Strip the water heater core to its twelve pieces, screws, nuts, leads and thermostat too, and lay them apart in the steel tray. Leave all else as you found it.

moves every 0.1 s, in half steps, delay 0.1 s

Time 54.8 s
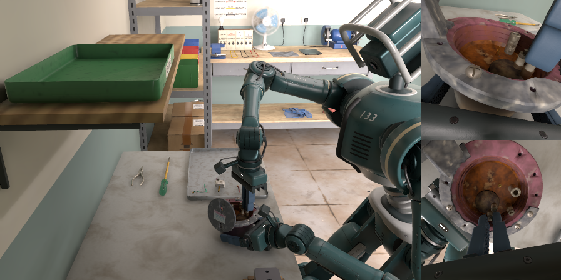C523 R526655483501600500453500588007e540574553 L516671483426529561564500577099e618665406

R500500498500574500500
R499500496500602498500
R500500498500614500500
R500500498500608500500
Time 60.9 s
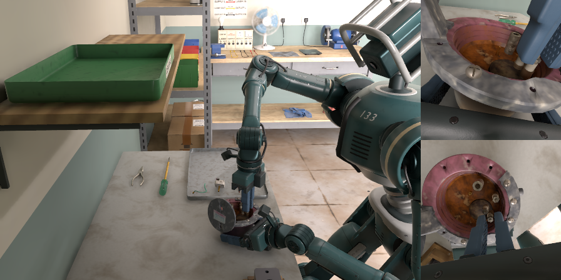C523 R526655482500600500553500585012e541569551 L517671483427529561564500577099e618664406

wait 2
R500500500500482500494
R502500500500460500500
R500500502500428500500
R501500504500398500500
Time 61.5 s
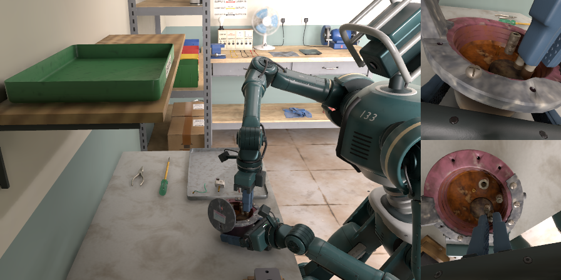C523 R526655482500600500534500594008e541570551 L517671482427529561564500577099e618664406

R501500504500386500500
R501500504500392500500
R501500504502432500500
hold
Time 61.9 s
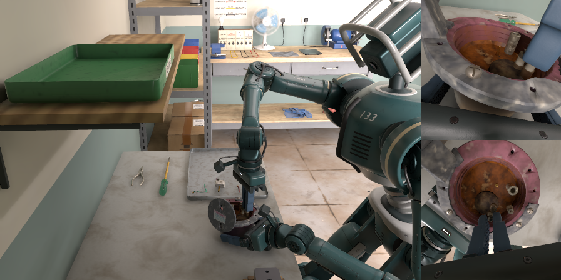C523 R527655483500600500455500589008e540575553 L517671483426529561564500577099e618664406

R499500502500496500500
R499500502500500500500
hold
R499500502500504502505
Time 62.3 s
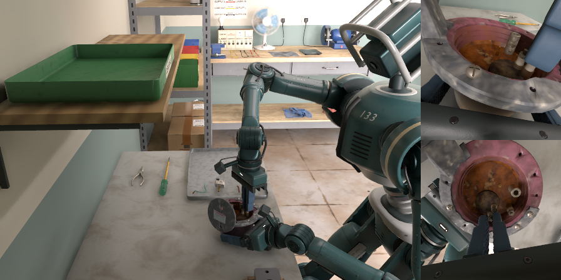C523 R527655483500600499453501588008e539575554 L517671483426529561564500577099e618665406

R499500502500520500500
R498500500502540500500e502490493
R500500498502572500500
R501500498500602500500
